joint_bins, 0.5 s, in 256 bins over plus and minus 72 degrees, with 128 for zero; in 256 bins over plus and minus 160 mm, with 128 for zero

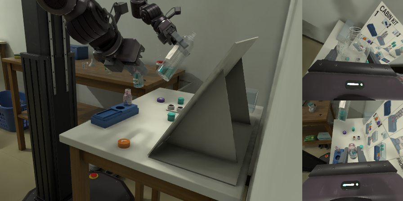R joints 56 53 -118 97 -1 19 -148, 344 -67 166, 5 83 -56, 100 0 8, 26. L joints -46 50 -23 120 30 -17 -116, 341 262 200, 81 -6 -59, 24 -88 42, 82. Torso joints 931. Base. Camera 691 -599 289, -47 83 -31, 86 51 5

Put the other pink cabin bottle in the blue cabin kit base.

112 122 129 106 137 139 133 1 143 100 115 95 168 159 85 167 128 128 128 128
